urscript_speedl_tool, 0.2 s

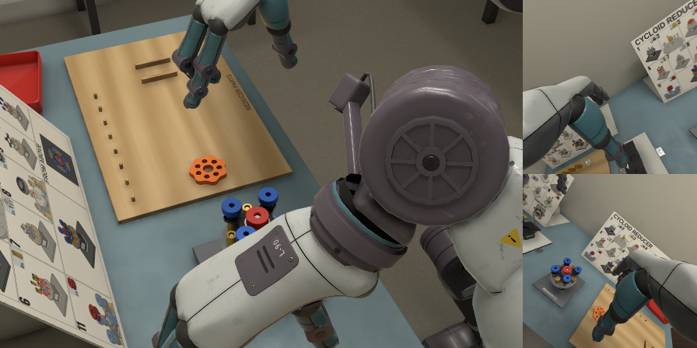R -22 514 675, 0 100 0, -84 0 -54, 102, tips 21 -14 152, 25 129 153, 6 88 144. L -11 491 268, 0 100 0, 93 0 37, 119, tips 22 14 152, 30 -130 154, 6 -130 154. Camera 1538, 1 72 70, 100 -1 0

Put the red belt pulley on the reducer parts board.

speedl(in_tool([0.000, 0.000, 0.000, 0.00, 0.00, 0.00]), a=5) # right
rq_move(76) # right
set_thumb([0.000, 0.000, 0.000]) # right
set_index([-0.005, 0.000, -0.003]) # right
set_middle([0.008, -0.065, -0.119]) # right
speedl(in_tool([0.000, 0.000, 0.000, 0.00, 0.00, 0.00]), a=5) # left
rq_move(0) # left
set_thumb([0.000, 0.000, 0.000]) # left
set_index([0.000, 0.000, 0.000]) # left
set_middle([0.000, 0.000, 0.000]) # left
